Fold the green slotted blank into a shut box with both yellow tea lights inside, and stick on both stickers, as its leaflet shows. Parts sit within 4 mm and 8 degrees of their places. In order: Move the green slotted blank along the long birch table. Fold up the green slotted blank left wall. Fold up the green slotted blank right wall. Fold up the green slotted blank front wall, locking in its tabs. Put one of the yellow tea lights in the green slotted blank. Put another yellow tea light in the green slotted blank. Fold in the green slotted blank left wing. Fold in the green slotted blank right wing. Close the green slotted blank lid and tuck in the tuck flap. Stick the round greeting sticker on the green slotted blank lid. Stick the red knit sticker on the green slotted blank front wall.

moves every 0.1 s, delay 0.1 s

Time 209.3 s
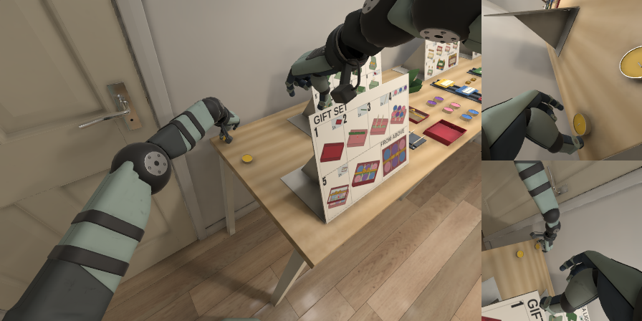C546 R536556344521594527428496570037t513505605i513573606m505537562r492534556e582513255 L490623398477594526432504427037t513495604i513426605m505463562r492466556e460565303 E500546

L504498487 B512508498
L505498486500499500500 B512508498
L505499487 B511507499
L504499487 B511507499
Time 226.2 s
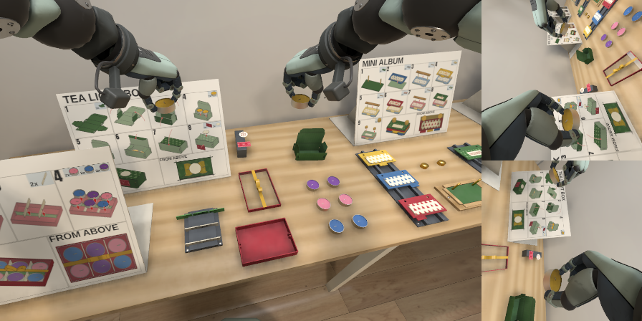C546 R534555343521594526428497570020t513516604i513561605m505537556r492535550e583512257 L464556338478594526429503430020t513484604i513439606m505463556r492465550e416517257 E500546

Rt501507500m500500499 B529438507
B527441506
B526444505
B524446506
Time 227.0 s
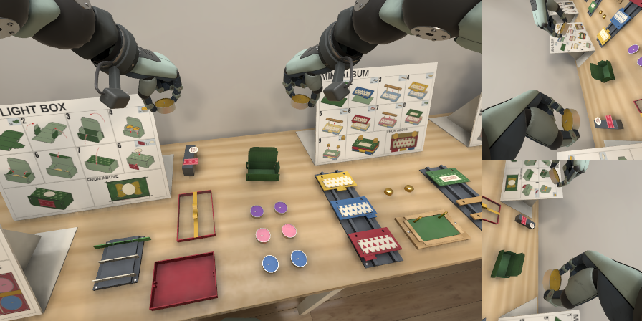C546 R533555343521594527428497570020t513516605i513561605m505537556r492535550e581512256 L464555338478594526429503430020t513484604i513439606m505463556r492465550e415517257 E500546

B516465504
B514469503
B512473503
B510477502
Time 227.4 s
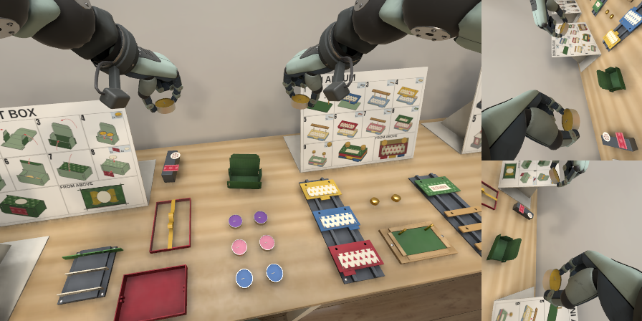C546 R534555343521594526428497570020t513516605i513561605m505537556r492535550e581512256 L464555338478594526429503430020t513484604i513439606m505463556r492465550e414517256 E500546

B508482502
B506488501
B504493501
hold
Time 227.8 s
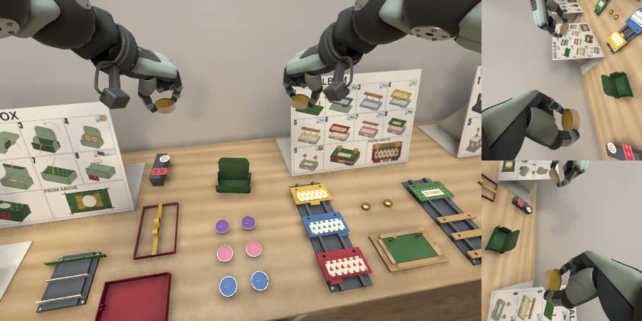C546 R533555343521594526428497570020t513516605i513561605m505537556r492535550e579512255 L464555338478594526429503430020t513484604i513439606m505463556r492465550e413517256 E500546

hold
hold
hold
hold
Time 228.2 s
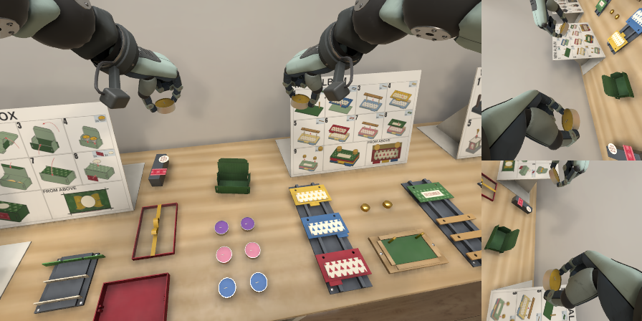C546 R534555343522594527428497570020t513516605i513561605m505537556r492535550e580512255 L464555338479594526429503430020t513484604i513439606m505463556r492465550e414517256 E500546

hold
R485519496500490500500 L502512498500503500500e491509508
R469537493500481500500 L503525496500505500500e484515512
R462547492500477500500 L503532497500506500500e484516511
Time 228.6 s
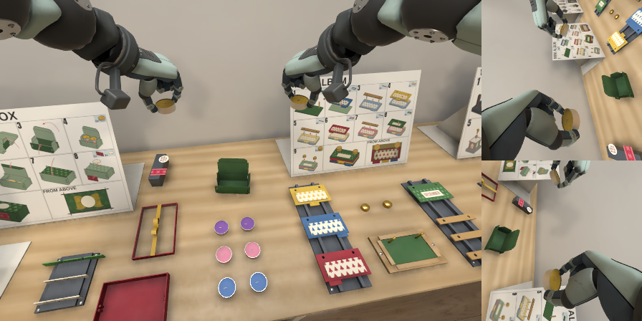C546 R529560343519594528422497563020t513516605i513561605m505537556r492535550e581514259 L464559338479594527427503432020t513484604i513439606m505463556r492465550e410520259 E500546

R462547492500476500500 L503531497500507500500
R463547491500476500500 L504530495500507500500
R463546491500476501500 L504530495501507500500
R462547491500476501500 L504531495500507500500
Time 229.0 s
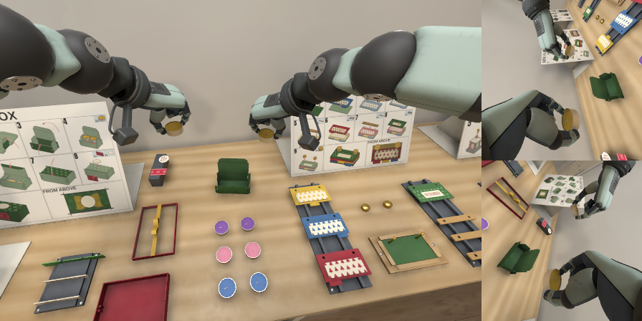C546 R513580340509594533406497533020t513516605i513561605m505537556r492535550e581520270 L466572336482594529421503439020t513484604i513439606m505463556r492465550e405526261 E500546

R464547493500477501500 L503531496500507500500
R469546496500481500500 L504531496500507500500
R476545500500485500500 L504531496500507500500
R486542506500491501500e488526528 L504531496500507500500
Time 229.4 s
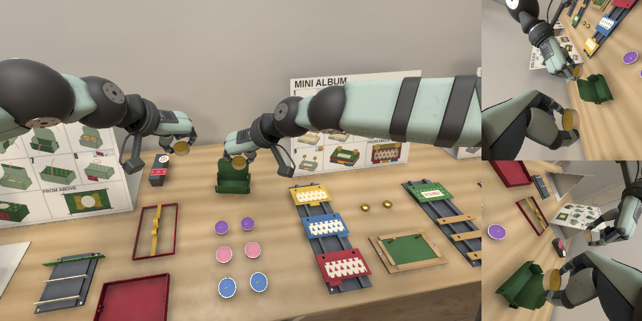C546 R499600338499594534400497504020t513516605i513561605m505537556r492535550e574528283 L468585335485594530415503448020t513484604i513439606m505463556r492465550e402531264 E500546

R495538511500496501500e493526524 L504530496501506500500
R500531511e495521518 L505528496501506500500
R502522508 L504524496500506500500
R501513505 L503516497500504500500
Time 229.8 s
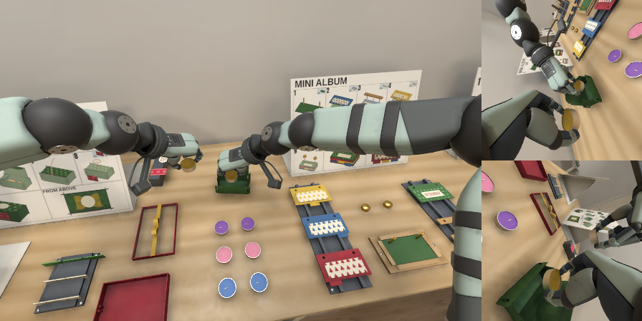C546 R496615342496594534400497497020t513516605i513561605m505537556r492535550e572536290 L469598333488594532410504456020t513484604i513439606m505463556r492465550e399536267 E500546

R501507502 L502509497500502500500
L501503498
R501500499
hold
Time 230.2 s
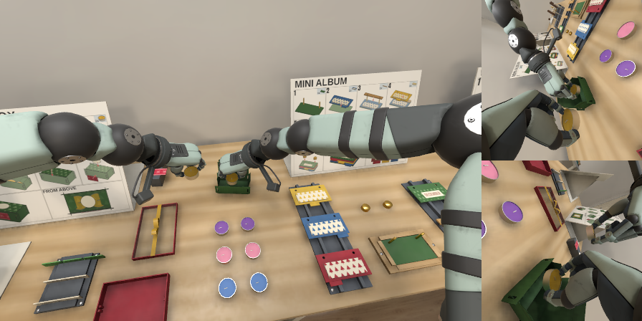C546 R496618343496594534400497498020t513516605i513561605m505537556r492535550e571538291 L470602333489594532409504459020t513484604i513439606m505463556r492465550e399537268 E500546

hold
R501501502
R502503505
R502507505
R501511503
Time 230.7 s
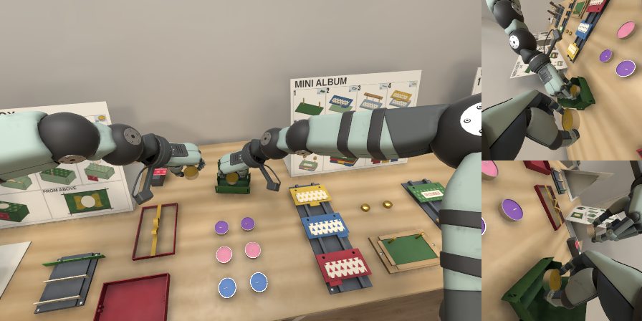C546 R497619345496594534400497498020t513516605i513561605m505537556r492535550e571539292 L470602333489594532409504459020t513484604i513439606m505463556r492465550e399537268 E500546

R501514501
R500515501
R500514500
R501512499
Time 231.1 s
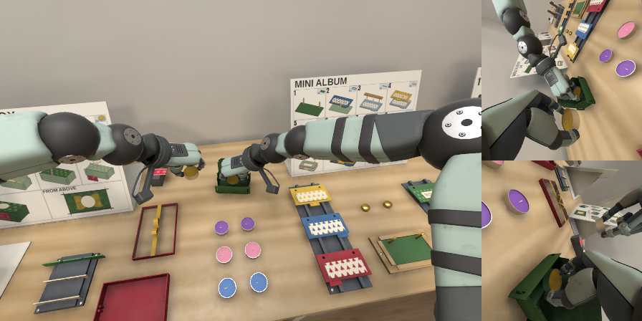C546 R497625346496594534400497498020t513516605i513561605m505537556r492535550e570543295 L470602333489594532409504459020t513484604i513439606m505463556r492465550e399537268 E500546

R501510499t500507498
R500508499
R500504499
hold
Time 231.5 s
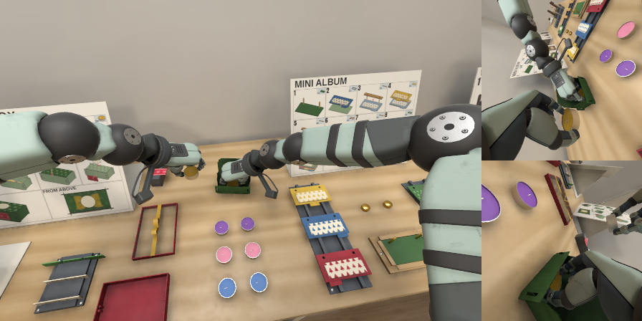C546 R497629346496594534400497498020t513516604i513561605m505537556r492535550e569545296 L470602333489594532409504459020t513484604i513439606m505463556r492465550e399537268 E500546

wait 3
Rt500503500i500497500
Rt500500501i500499500
Rt500499500i500501500
hold
Rt500499500i500501500
Rt500499500i500501500
Rt500496500i500504500
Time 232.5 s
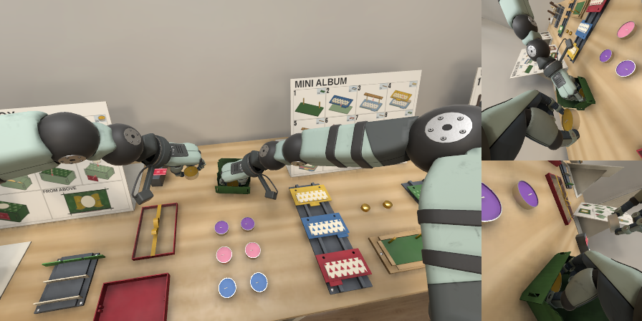C546 R497629346496594534400497498023t512514605i513562606m505537556r492535550e569545296 L470602333489594532409504459020t513484604i513439606m505463556r492465550e399537268 E500546

hold
Rt500498500i500504500m500500503r500499503
Ri500502500m500500505r500499504
R500498499500498503500m500500505r500499504
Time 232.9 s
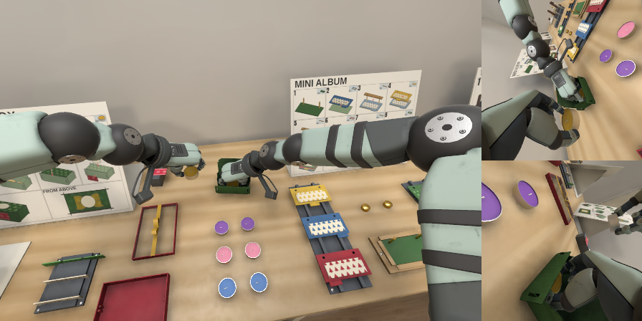C546 R497629346496594534400497498028t512511605i513567606m505537558r492534552e569545296 L470602333489594532409504459020t513484604i513439606m505463556r492465550e399537268 E500546

R500496498500496508500m500500504r500500503
R500496498500494513500
R501496498499494515500
R502497499499495512500m500500501r500500501
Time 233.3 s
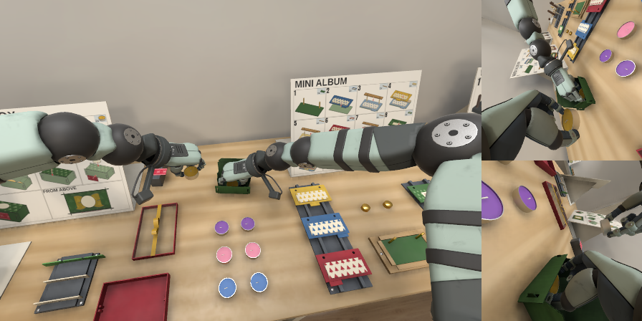C546 R496628345479592533402481490028t512511605i513567606m505537562r492534555e576550297 L470602333489594532409504459020t513484604i513439606m505463556r492465550e399537268 E500546

R502498499500498507500
hold
R500499499
hold
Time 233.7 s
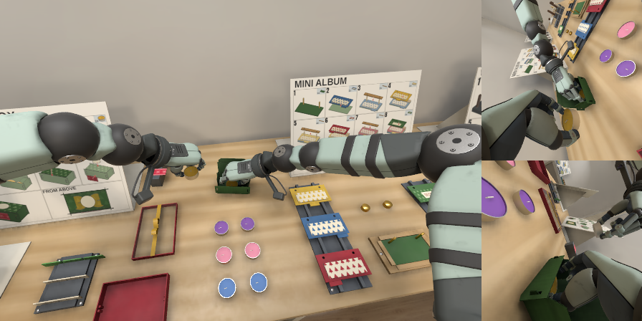C546 R496628345473591532404475488028t512512605i513567606m505537562r492534555e579552297 L470602333489594532409504459020t513484604i513439606m505463556r492465550e399537268 E500546

R501499499500499502500t500504500i500496500
R503499498500497506500t500505500i500495500
R504498497500496510500t500505500i500495500
R503498498500496510500t500505500i500495500
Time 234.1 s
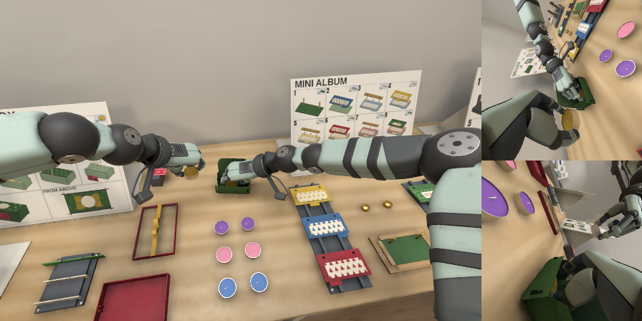C546 R496627345465588531406468485022t512515605i513563606m505537562r492534555e582555297 L470602333489594532409504459020t513484604i513439606m505463556r492465550e399537268 E500546

R501499499500497508500t500504499i500494499
R499500500500498505500t501513498i501486497m500500498r500500498
R498500500t500501500i500499500m500500501r500501500 L500500499
R498500500500500501500m500500501r500500501
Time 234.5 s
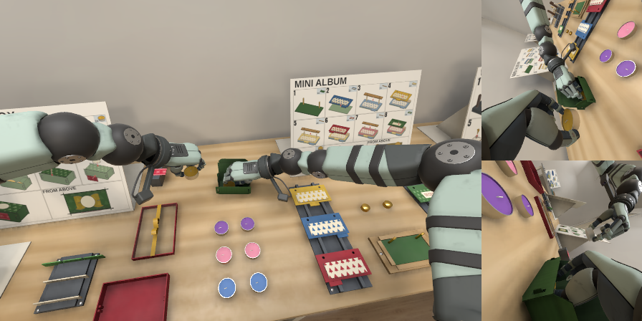C546 R496627345457585530410461482008t513524604i513553604m505536561r492534554e583559297 L470602333489594532409504459020t513484604i513439606m505463556r492465550e399537268 E500546

R497499499m500500501r500500501
R498499499
R498499499
Ri500501500
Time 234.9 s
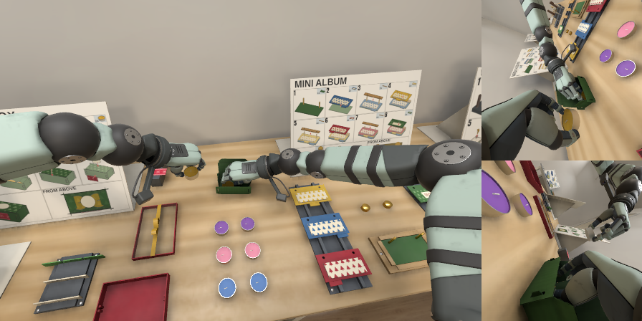C546 R495627345457585530410460483016t512519605i513559606m505536563r492534556e583560297 L470602333489594532409504459020t513484604i513439606m505463556r492465550e399537268 E500546

hold
hold
R503497498500500498500
R506493497500499495500e501491497
R505485496500500493500e500483495
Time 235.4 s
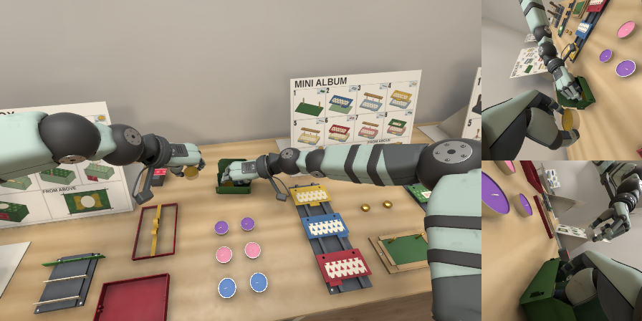C546 R496626344459587529409463482017t512519605i513560606m505536563r492534556e583558297 L470602333489594532409504459020t513484604i513439606m505463556r492465550e399537268 E500546

R503478497501501492500e497477493
R501475497501502492500
R502475497501503492500 L503500499500502500500
R507475496500505494500 L516504502500511500500
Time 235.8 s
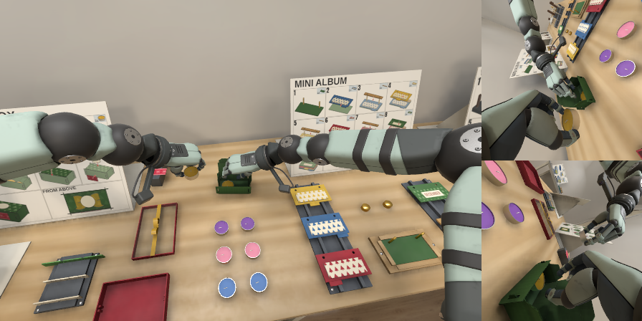C546 R497617344470590531405474484017t512519605i513560606m505536563r492534555e582547293 L470602333489594532409504460020t513484604i513439606m505463556r492465550e399537268 E500546

R515476494499508495500 L530509504500522501500
R526480492499511495500 L538511506501527500500
R534484490499514495500 L539512506501527500500
R538487488499516494500 L534514507500522500500
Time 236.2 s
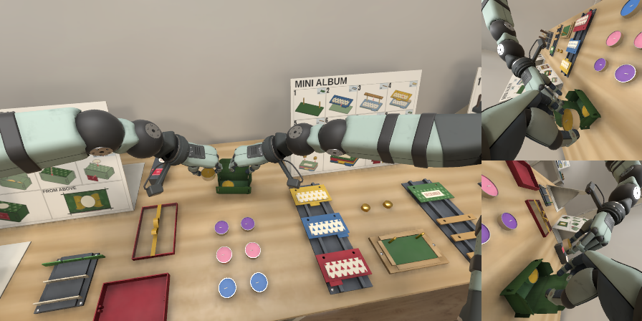C546 R507608341482592534402481500017t512519605i513560606m505536563r492534555e587537284 L484606335500594534400503493020t513484604i513439606m505463556r492465550e407539278 E500546

R540489487499517493500 L529516508500515500500
R540489487499518493500e519485471 L521518510500508499500
R540489487499518493500e517487472 L515518510
R537490489499517493500e513488474 L511517510
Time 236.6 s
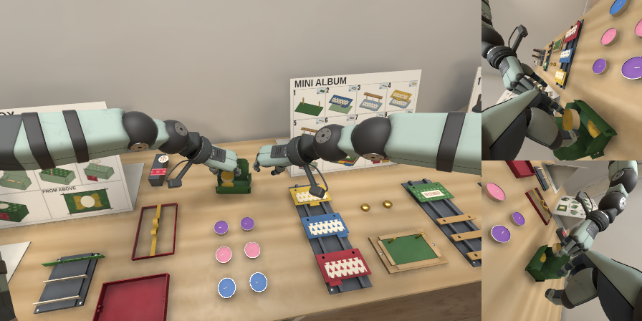C546 R524604336499594534404490525017t512519605i513560606m505536562r492534555e595531272 L494614340506594534400503508020t513484604i513439606m505463556r492465550e415542287 E500546

R532491490499515494500 L510515509
R523494493499510496500 L507511506
R513496496500505497500 L504506503
R505499498
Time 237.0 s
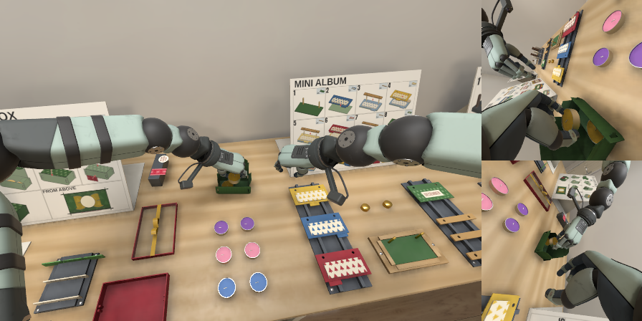C546 R534602333510594533408496540017t512519605i513560606m505536562r492534555e598528264 L497619343506594534400504507020t513484604i513439606m505463556r492465550e419545291 E500546

R501500498500501499500
hold
R499499499
hold
hold
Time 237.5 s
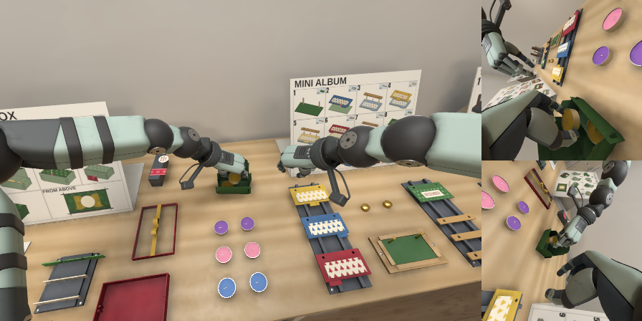C546 R535602333511594532409497541017t512519605i513560606m505536562r492534555e598527264 L497619343506594534400504507020t513484604i513439606m505463556r492465550e419545291 E500546

R498499499 L499499499
hold
hold
L499500499
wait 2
L500501501
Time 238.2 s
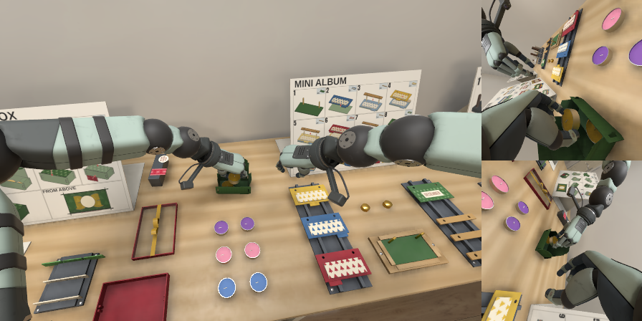C546 R534602333511594532409497541017t512519605i513560606m505536562r492534555e598527264 L497619343506594534400504507020t513484604i513439606m505463556r492465550e419545291 E500546

L500504503
L501509503
L501512501
L501512500
